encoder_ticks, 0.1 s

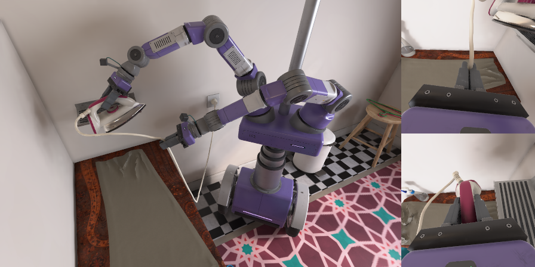R joints 12 22 -50 80 44 27 132, 452 -671 1064, 60 -45 -66, -61 -80 -1, 32. L joints -39 73 20 76 20 -19 129, 453 -428 928, 46 -79 -41, -86 -51 1, 7. Torso joints 156. Camera 1039 -49 1526, -73 -28 -62, -35 94 0
2183,2299,1479,2953,2543,2359,3548,32,1606,2880,2270,2915,2280,1837,3515,7,156

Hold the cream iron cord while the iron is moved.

2247,2322,1465,2890,2560,2399,3567,0,1511,2899,2224,2852,2343,1850,3516,0,156
